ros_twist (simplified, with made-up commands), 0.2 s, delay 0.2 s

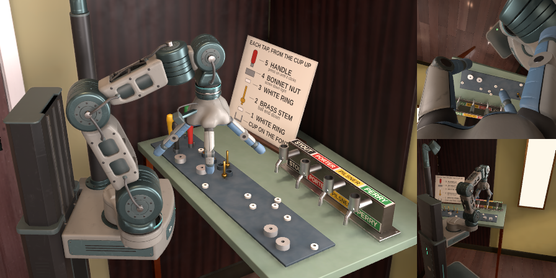R 296 -114 313, 0 -1 -100, -7 100 -1, 90, tips 0 -53 158, 124 0 138, 0 57 158, -124 0 138. Base. Camera 382 -1356 1011, -6 88 -46, 100 6 -2

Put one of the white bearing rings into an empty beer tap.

twist: {linear: {x: -0.020, y: 0.157, z: -0.050}, angular: {x: 0.00, y: 0.00, z: 0.10}}
gripper: {position: 0.056}
thumb: {thumb_x: 0.000, thumb_y: 0.040, thumb_z: -0.076}
index: {index_x: 0.000, index_y: 0.000, index_z: 0.000}
middle: {middle_x: 0.000, middle_y: -0.031, middle_z: -0.074}
ring: {ring_x: 0.000, ring_y: 0.000, ring_z: 0.000}
cmd_vel: {linear: {x: 0.000, y: 0.000}, angular: {z: 0.00}}
